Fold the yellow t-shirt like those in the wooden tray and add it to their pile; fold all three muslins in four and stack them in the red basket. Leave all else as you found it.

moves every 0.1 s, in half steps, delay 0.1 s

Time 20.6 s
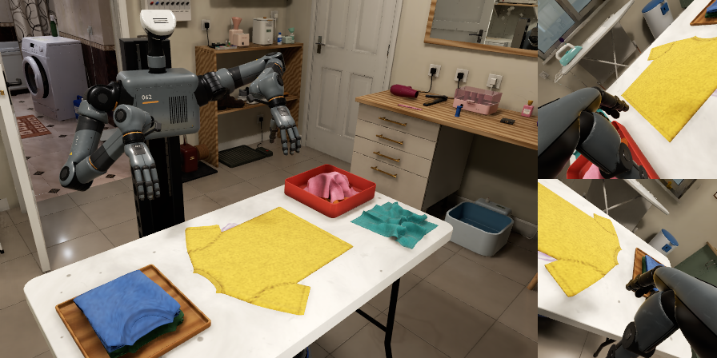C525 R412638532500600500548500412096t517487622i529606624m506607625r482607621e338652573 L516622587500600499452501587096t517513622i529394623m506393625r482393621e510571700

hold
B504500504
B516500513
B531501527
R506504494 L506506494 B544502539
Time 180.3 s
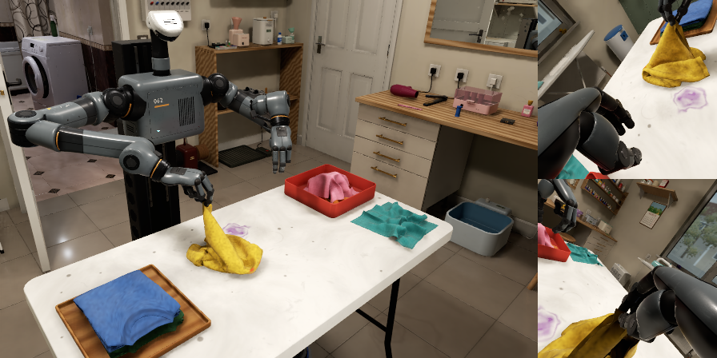C525 R460632501544590504589458482000t518544621i524558624m506553623r486543556e332593528 L512632564500600500485500599030t517476624i526430625m506430625r487460567e513627667

R501472460524520494500
R499480468518514496500
R498490486508508498500
hold
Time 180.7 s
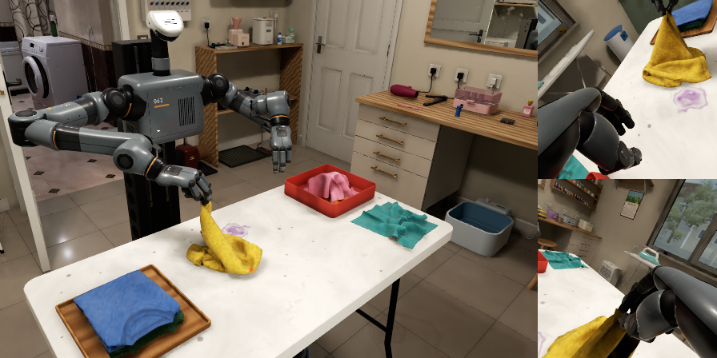C525 R460627494547588512585459466000t518544621i524558624m506553623r486543556e333593528 L512632564500600500485500599030t517476624i526430625m506430625r487460567e513627667

R500500500
hold
R500500500
hold
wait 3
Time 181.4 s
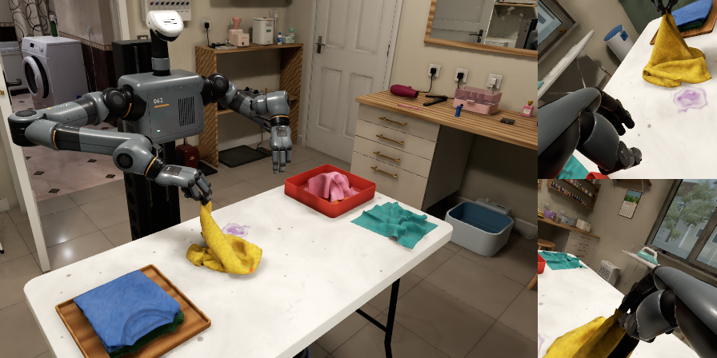C525 R460627494547587511584459465000t518544621i524558624m506553623r486543556e333593528 L512632564500600500485500599030t517476624i526430625m506430625r487460567e513627667

hold
R500496500 L500496500
R500488500e502484500 L500488500e502486500
R500478500e502472500 L500478500e502474502
R500466500e500464500 L500468500e500466502
R498458502e500460500 L500458502e500460500
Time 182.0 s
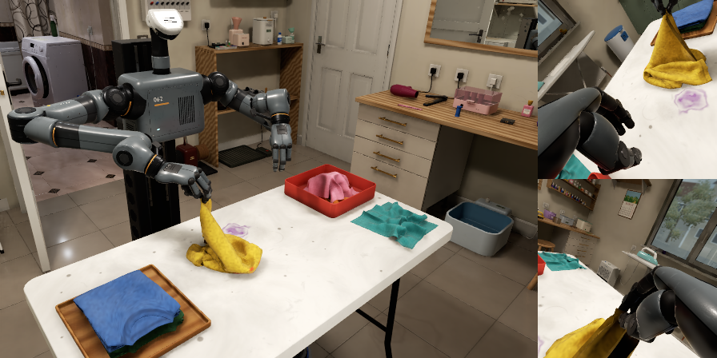C525 R460625494547587512584459465000t518544621i524558624m506553623r486543556e333590528 L512630563500600500485500599030t517476624i526430625m506430625r487460567e514625667

R500448500e500456500 L500448502e502454498
R500450500e500456500 L500450500e502456496
R500454500e500458500 L500456500e500458498
R500458500e500458500 L500456500e500458500
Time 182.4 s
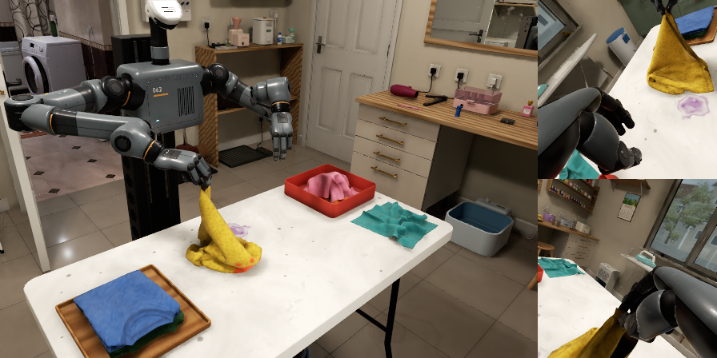C525 R460614494547587511584459465000t518544621i524558624m506553623r486543556e333580528 L512619564500600500485500599030t517476624i526430625m506430625r487460567e514615666

R500460500e500458500 L500458500e500458500
R498460500e500460500 L498460500e500460500
R500460500e500460500 L500462500e500460500
R500458500e500460500 L500458500e500460500
